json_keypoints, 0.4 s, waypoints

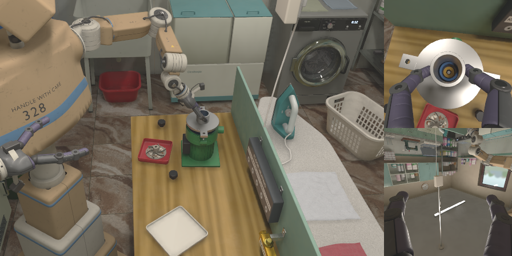R 363 -210 619, 23 97 -7, -97 24 4, 126, tips 0 -74 146, 0 74 147. L 388 508 223, 41 41 -81, 71 -71 0, 46, tips 0 31 146, 0 -31 146. Base. Camera 926 -703 1226, -34 70 -63, 88 47 5
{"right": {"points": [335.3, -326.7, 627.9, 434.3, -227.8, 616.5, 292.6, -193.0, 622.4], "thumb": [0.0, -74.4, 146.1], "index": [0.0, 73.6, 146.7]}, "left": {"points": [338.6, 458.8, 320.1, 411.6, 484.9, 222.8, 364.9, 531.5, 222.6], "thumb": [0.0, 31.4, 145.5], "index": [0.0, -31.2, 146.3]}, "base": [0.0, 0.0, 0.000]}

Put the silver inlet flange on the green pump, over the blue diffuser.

{"right": {"points": [334.6, -326.6, 628.0, 433.6, -227.6, 616.7, 291.8, -192.9, 622.5]}, "left": {"points": [338.8, 458.4, 311.2, 406.6, 489.7, 213.8, 370.5, 525.8, 213.7], "thumb": [0.0, 3.8, 135.8], "index": [0.0, 9.8, 129.4]}}
